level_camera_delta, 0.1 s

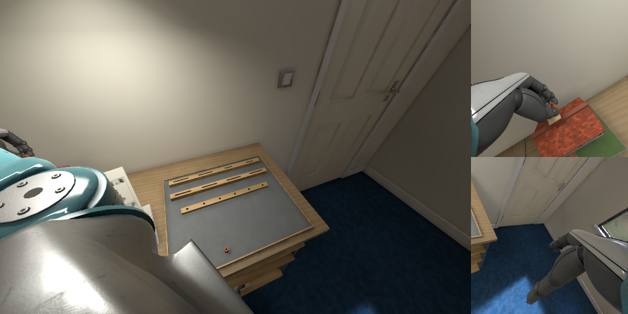R 407 309 59, 0 100 0, 68 0 73, 96, tips 15 -12 123, 21 106 124, 4 106 125. L -709 355 408, 18 98 7, 38 0 -92, 2, tips 16 -38 124, 24 -57 126, 7 -54 125. Base. Head 43 41. Camera 618, 0 66 75, 100 0 0

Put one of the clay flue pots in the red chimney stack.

R500500500 L500500500500500500498t501491497i497510496m500502498 B500500500 E499500
